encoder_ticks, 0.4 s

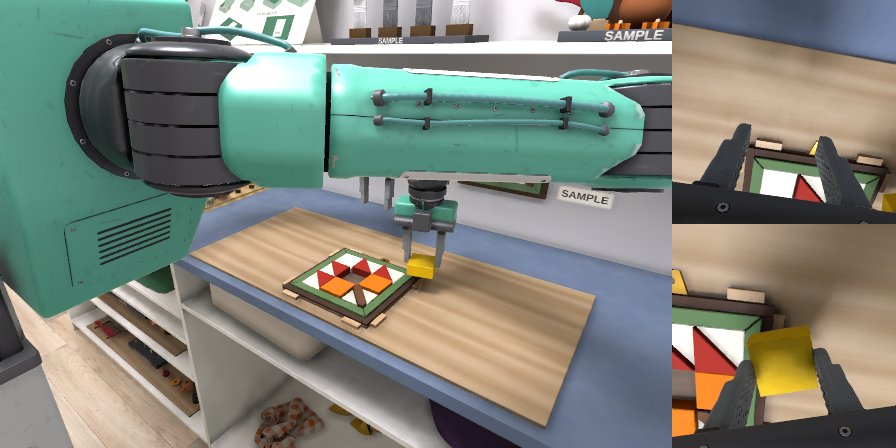R joints 85 51 -104 109 80 -74 44, 539 -253 81, 0 0 -100, 28 -96 0, 50. L joints 76 3 -81 66 -107 92 61, 654 -69 126, -1 1 -100, -2 -100 -1, 56. Torso joints 665. Base. Camera -138 -569 484, 72 57 -41, 61 -79 -2
3014,2626,866,3284,2963,1205,2543,50,2910,2078,1132,2800,835,3099,2740,56,665,0,0,2048

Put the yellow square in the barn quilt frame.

2984,2547,878,3350,2924,1187,2796,41,2916,2083,1137,2766,838,3089,2702,56,667,0,0,2048
